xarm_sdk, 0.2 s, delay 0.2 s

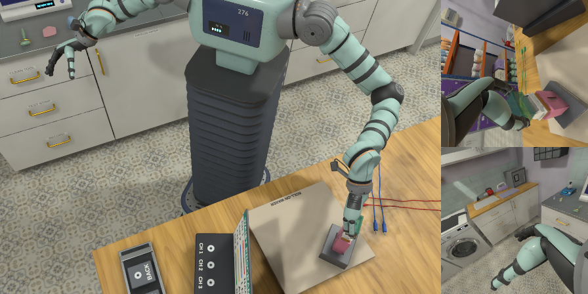R 404 -388 1259, 81 10 -58, -8 -96 -28, 81, tips 13 -10 103, 18 89 104, 3 90 105. L 415 515 1059, -8 37 -93, -100 2 10, 48, tips 11 -10 105, 18 -70 105, 3 -71 106. Base. Camera 986 328 2040, -55 -21 -81, -38 92 2
right.set_servo_cartesian([404.0, -387.9, 1258.6, -154.3, -49.6, -25.1])
right.set_gripper_position(850)
right.move_thumb(12.6, -10.3, 103.3)
right.move_index(17.8, 89.0, 104.3)
right.move_middle(3.4, 89.6, 105.3)
left.set_servo_cartesian([415.1, 515.4, 1059.2, 174.1, 21.4, -93.6])
left.set_gripper_position(505)
left.move_thumb(10.9, -10.1, 104.5)
left.move_index(17.8, -70.2, 105.3)
left.move_middle(3.4, -70.9, 105.5)
base.move(0.0, 0.0, 0.0)

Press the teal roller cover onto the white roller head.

right.set_servo_cartesian([403.1, -388.2, 1258.8, -154.2, -49.7, -25.1])
left.set_servo_cartesian([414.2, 515.1, 1047.4, 174.1, 21.5, -93.6])
left.set_gripper_position(348)
left.move_thumb(14.9, -43.1, 95.5)
left.move_index(17.3, -49.4, 101.4)
left.move_middle(3.5, -57.7, 103.3)
